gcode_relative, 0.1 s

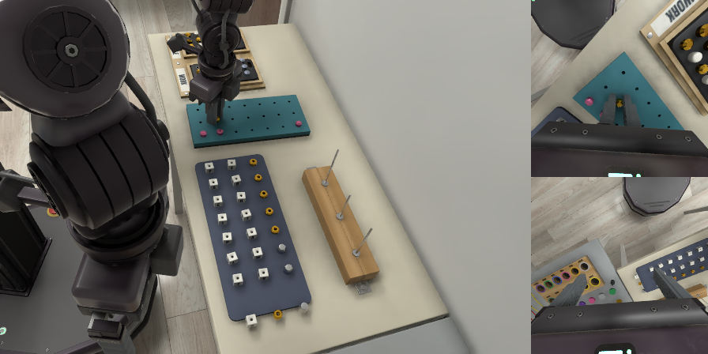R 405 -326 258, 0 0 -100, 0 100 0, 110. L 415 145 28, 0 0 -100, 44 90 0, 11. Base. Camera 496 -490 693, 4 60 -80, 99 8 12

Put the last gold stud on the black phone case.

T1 G91 G1 X0.4 Y0.1 Z-0.1
T2 G91 G1 X-0.9 Y1.3 Z8.0 A0.0 B0.0 C0.0 S0.4
